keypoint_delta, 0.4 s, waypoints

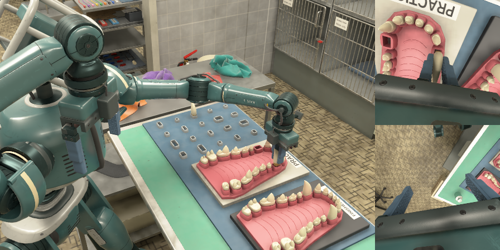R -168 433 564, 0 100 0, 35 0 94, 110. L 291 826 1006, 0 100 1, 47 1 -88, 18. Base. Camera 910, -1 57 82, 100 1 0

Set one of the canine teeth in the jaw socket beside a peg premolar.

L500517501492500515508500483 B500500500
